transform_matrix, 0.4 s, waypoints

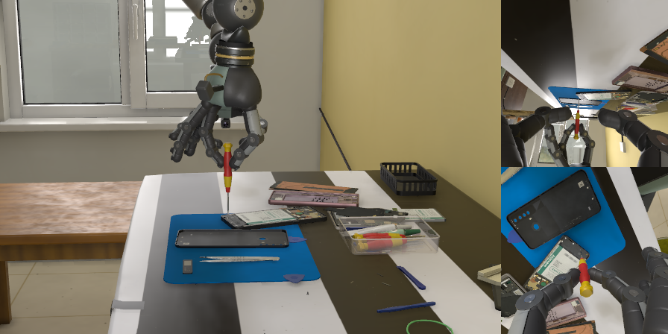R 337 68 808, -7 4 -100, -89 44 8, 6, tips 0 -13 144, 23 78 145, 0 11 146, -23 78 145. L 348 263 786, 0 -71 -70, 100 0 0, 29, tips 0 25 129, 23 -102 129, 0 -22 131, -23 -103 129. Base. Camera 307 -1061 1051, 6 97 -22, 100 -6 0
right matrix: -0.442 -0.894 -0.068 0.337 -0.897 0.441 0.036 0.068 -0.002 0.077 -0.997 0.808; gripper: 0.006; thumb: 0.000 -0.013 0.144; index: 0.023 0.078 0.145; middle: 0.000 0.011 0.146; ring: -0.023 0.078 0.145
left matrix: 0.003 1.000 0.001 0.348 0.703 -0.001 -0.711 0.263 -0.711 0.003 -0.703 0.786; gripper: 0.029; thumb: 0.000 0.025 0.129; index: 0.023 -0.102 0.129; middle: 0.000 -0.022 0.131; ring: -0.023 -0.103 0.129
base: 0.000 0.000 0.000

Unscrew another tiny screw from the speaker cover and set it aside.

right matrix: -0.982 -0.188 -0.002 0.336 -0.188 0.979 0.074 0.068 -0.012 0.073 -0.997 0.807; gripper: 0.000; thumb: 0.000 0.006 0.135; middle: 0.000 -0.019 0.130
left matrix: 0.003 1.000 0.001 0.348 0.704 -0.001 -0.710 0.263 -0.710 0.002 -0.704 0.786; middle: 0.000 -0.022 0.130; ring: -0.023 -0.102 0.130
